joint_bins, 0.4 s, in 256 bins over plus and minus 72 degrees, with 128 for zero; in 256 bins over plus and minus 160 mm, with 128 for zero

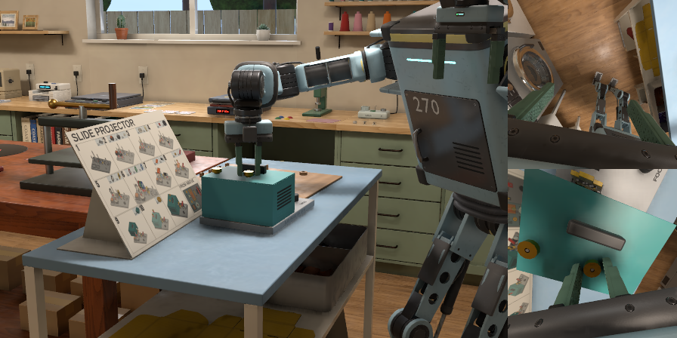R joints 95 32 -76 87 78 -95 -18, 540 -173 941, 0 1 -100, -95 32 1, 32. L joints 143 68 -86 123 -59 111 -110, 333 313 1198, 0 0 -100, 15 -99 0, 110. Torso joints 459. Base. Camera 1175 1206 1282, -42 -88 -22, -90 43 0

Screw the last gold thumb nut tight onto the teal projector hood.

131 128 123 128 130 131 49 74 128 128 128 128 128 128 128 255 128 128 128 128
